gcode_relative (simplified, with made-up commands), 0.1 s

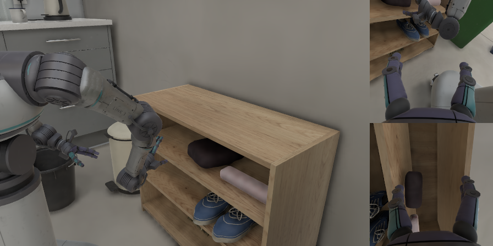R 360 -302 512, 90 -42 13, -7 15 99, 83, tips 0 -49 97, 8 49 97, -8 49 97. L 270 -70 513, -10 -90 -42, -98 2 18, 83, tips 0 50 96, 8 -49 97, -8 -49 97. Camera -496 -503 978, 91 13 -38, 13 -99 -2

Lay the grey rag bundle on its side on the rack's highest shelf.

M2
